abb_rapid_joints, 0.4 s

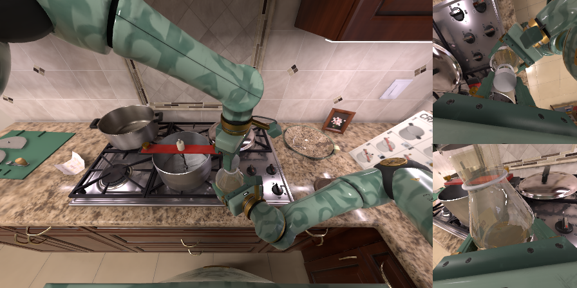R joints 70 35 -121 130 -4 -85 -51, 386 -39 135, 81 48 -34, 51 -86 -1, 92. L joints 130 -4 -123 96 149 -68 155, 376 -44 264, 0 0 -100, -87 50 0, 43. Torso joints 463. Base. Head 0 45. Camera 112 0 593, 71 0 -71, 0 -100 0
T_ROB_R: MoveAbsJ [69.9,35.0,-121.2,129.7,-4.1,-85.4,-51.4], vmax, fine, tool0;
T_ROB_R: g_MoveTo 91.5;
T_ROB_L: MoveAbsJ [129.8,-3.6,-123.3,96.0,149.3,-68.0,154.6], vmax, fine, tool0;
T_ROB_L: g_MoveTo 43.3;
Set_torso [463.1];
Set_base [0.0,0.0,0.0];
Set_head [0.1,44.9];

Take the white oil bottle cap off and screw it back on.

T_ROB_R: MoveAbsJ [69.9,35.0,-121.2,129.8,-4.1,-85.5,-51.5], vmax, fine, tool0;
T_ROB_R: g_MoveTo 81.5;
T_ROB_L: MoveAbsJ [131.8,-2.7,-121.7,95.1,152.6,-71.6,154.4], vmax, fine, tool0;
T_ROB_L: g_MoveTo 33.7;
